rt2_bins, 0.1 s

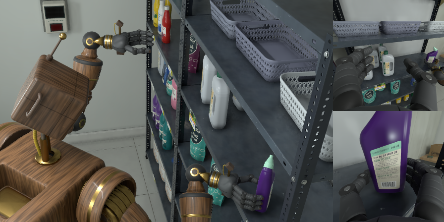R 443 -580 69, 17 -99 0, -99 -17 0, 78, tips 0 -49 145, 23 46 147, 0 46 147, -23 46 147. L 675 43 369, 45 -89 0, -89 -45 -9, 73, tips 0 46 145, 23 -44 147, 0 -44 147, -23 -44 147. Camera -642 -837 1094, 72 43 -55, 53 -85 3

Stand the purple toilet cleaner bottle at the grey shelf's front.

0 128 128 128 128 128 127 127 128 128 128 128 128 128 128 128 128 128 128 128 128 128 128 128 128 128 107 128 128 128 128 128 128 128 128 128 128 128 128
